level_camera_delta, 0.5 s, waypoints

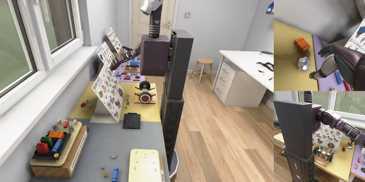R -238 670 1393, 0 100 0, -79 0 61, 63, tips 13 2 104, 20 77 105, 5 78 105, -8 34 56, -18 33 50. Base. Camera 734, 2 50 86, 100 -3 0

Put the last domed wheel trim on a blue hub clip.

R487549481500500500501t500500500i500500501m500500500r500500500l500500501 B500500500
